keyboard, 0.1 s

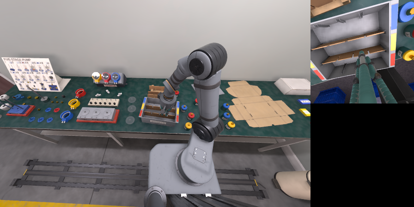R 70 684 398, -4 100 1, 94 4 34, 20. Base. Head 0 54. Camera 764, 0 81 58, 100 0 0

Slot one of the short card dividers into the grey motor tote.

> a4 r13 w12 z9
